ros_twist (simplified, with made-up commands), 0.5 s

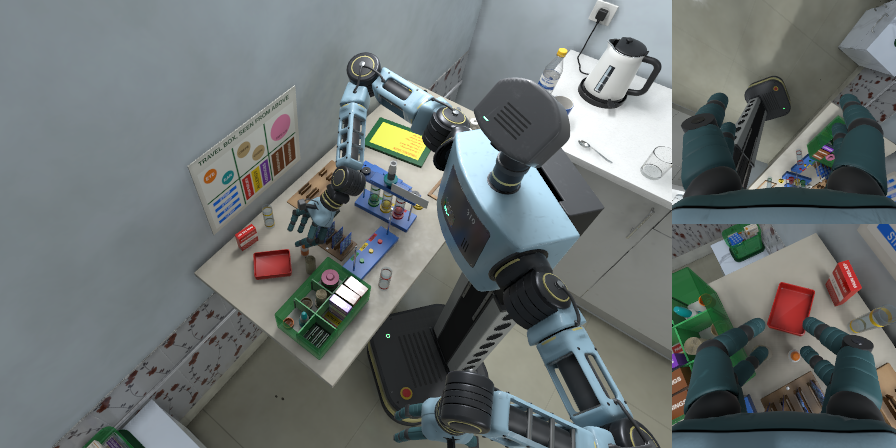R 465 -185 137, 63 11 -77, 18 -98 0, 38, tips 18 -27 131, 19 27 131, -19 27 131, -19 -27 131. L 322 400 319, 0 -1 -100, 94 -34 0, 112, tips 19 66 131, 19 -66 131, -19 -66 131, -19 66 131. Base. Camera 546 508 1190, -15 -55 -82, -97 24 1

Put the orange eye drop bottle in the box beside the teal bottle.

right_twist: {linear: {x: -0.011, y: -0.028, z: -0.040}, angular: {x: 0.07, y: -0.16, z: 0.73}}
right_gripper: {position: 0.038}
right_thumb: {thumb_x: 0.000, thumb_y: 0.000, thumb_z: 0.000}
right_index: {index_x: 0.000, index_y: 0.000, index_z: 0.000}
right_middle: {middle_x: 0.000, middle_y: 0.000, middle_z: 0.000}
right_ring: {ring_x: 0.000, ring_y: 0.000, ring_z: 0.000}
left_twist: {linear: {x: 0.000, y: -0.001, z: 0.000}, angular: {x: 0.00, y: 0.00, z: 0.00}}
left_gripper: {position: 0.112}
left_thumb: {thumb_x: 0.000, thumb_y: 0.000, thumb_z: 0.000}
left_index: {index_x: 0.000, index_y: 0.000, index_z: 0.000}
left_middle: {middle_x: 0.000, middle_y: 0.000, middle_z: 0.000}
left_ring: {ring_x: 0.000, ring_y: 0.000, ring_z: 0.000}
cmd_vel: {linear: {x: 0.000, y: 0.000}, angular: {z: 0.000}}
